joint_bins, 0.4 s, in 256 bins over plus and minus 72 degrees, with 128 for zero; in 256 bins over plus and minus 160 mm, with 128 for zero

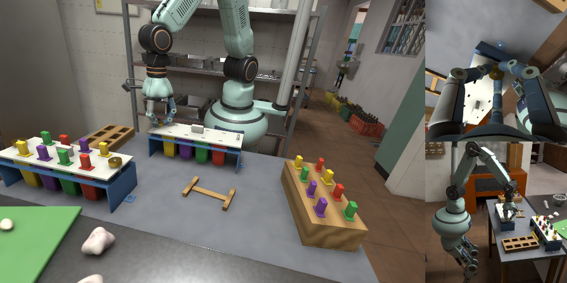R joints 25 16 115 5 42 150, 379 -179 112, 0 0 -100, -100 -3 0, 21, tips 0 -18 145, 18 3 145, -15 13 146. Torso joints 280. Base. Camera 947 177 383, -86 -24 -45, -31 95 8

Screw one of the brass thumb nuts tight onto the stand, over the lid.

128 128 128 128 127 150 12 128 128 128 126 130 128 126 123 127 128 128 128 128
